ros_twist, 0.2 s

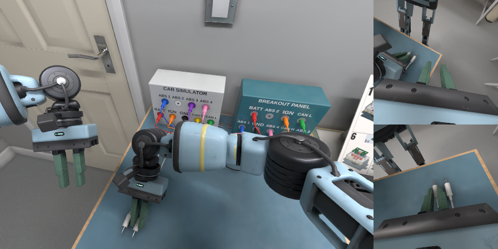R 334 125 16, -64 18 -75, 27 96 0, 11. L 378 252 148, -66 -7 -75, -10 100 -1, 23. Base. Head 0 46. Camera 193 0 516, 70 0 -72, 0 -100 0

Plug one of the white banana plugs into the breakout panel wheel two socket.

right_twist: {linear: {x: -0.001, y: -0.003, z: 0.030}, angular: {x: 0.00, y: 0.00, z: 0.00}}
right_gripper: {position: 0.000}
left_twist: {linear: {x: -0.051, y: -0.015, z: -0.001}, angular: {x: 0.00, y: 0.00, z: -0.13}}
left_gripper: {position: 0.023}
cmd_vel: {linear: {x: 0.000, y: 0.000}, angular: {z: 0.00}}
head: {pan: 0.00, tilt: 0.00}
